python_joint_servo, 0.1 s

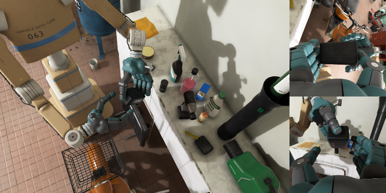R joints 41 0 50 95 -83 -1, 588 120 245, -8 100 1, 100 8 -1, 120, tips 0 -74 180, 43 71 183, 14 71 183, -14 71 183, -43 71 183. L joints 23 32 117 -126 89 -46, 574 206 278, 53 -45 -72, 6 -83 56, 121, tips 0 75 180, 43 -71 183, 14 -71 183, -14 -71 183, -43 -71 183. Torso joints 672. Camera 988 -86 1243, -34 30 -89, 58 81 6
right.servo_j([0.722, -0.004, 0.879, 1.651, -1.451, -0.009])
right.gripper.move(0.120)
right.move_thumb(0.000, -0.074, 0.180)
right.move_index(0.043, 0.071, 0.183)
right.move_middle(0.014, 0.071, 0.183)
right.move_ring(-0.014, 0.071, 0.183)
right.move_little(-0.043, 0.071, 0.183)
left.servo_j([0.393, 0.564, 2.043, -2.207, 1.556, -0.804])
left.gripper.move(0.121)
left.move_thumb(0.000, 0.075, 0.180)
left.move_index(0.043, -0.071, 0.183)
left.move_middle(0.014, -0.071, 0.183)
left.move_ring(-0.014, -0.071, 0.183)
left.move_little(-0.043, -0.071, 0.183)
torso.move(0.672)

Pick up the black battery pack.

right.servo_j([0.722, -0.012, 0.883, 1.643, -1.446, -0.007])
right.gripper.move(0.116)
right.move_thumb(0.000, -0.071, 0.180)
right.move_index(0.043, 0.068, 0.184)
right.move_middle(0.014, 0.068, 0.184)
right.move_ring(-0.014, 0.068, 0.184)
right.move_little(-0.043, 0.068, 0.184)
left.servo_j([0.392, 0.570, 2.046, -2.201, 1.552, -0.801])
left.gripper.move(0.106)
left.move_thumb(0.000, 0.050, 0.182)
left.move_index(0.043, -0.060, 0.185)
left.move_middle(0.014, -0.059, 0.184)
left.move_ring(-0.014, -0.059, 0.184)
left.move_little(-0.043, -0.059, 0.185)
